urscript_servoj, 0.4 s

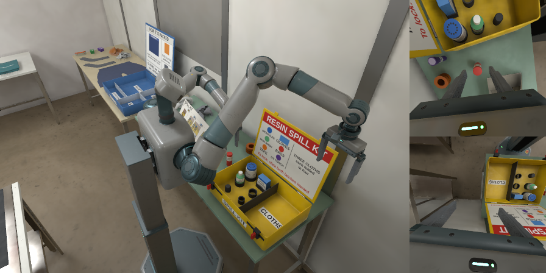R joints 137 -10 119 94 43 75 116, 541 -479 1346, 0 0 -100, 0 100 0, 128. L joints 93 37 -106 126 -97 74 -4, 470 129 1037, 0 -6 -100, -100 7 0, 68. Torso joints 854. Base. Camera -215 -876 2094, 35 70 -63, 88 -48 -4
servoj([2.3962, -0.1799, 2.0815, 1.6368, 0.7495, 1.3029, 2.0205]) # right
rq_move(0) # right
servoj([1.6174, 0.6389, -1.8548, 2.1998, -1.6955, 1.2862, -0.0724]) # left
rq_move(120) # left
set_torso([0.854])
set_base([0.000, 0.000, 0.0000])

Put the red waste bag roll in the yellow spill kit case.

servoj([1.5692, 0.6316, -1.9026, 2.1629, -1.7662, 1.3030, -0.0830]) # left
set_base([0.000, 0.000, 0.0001])
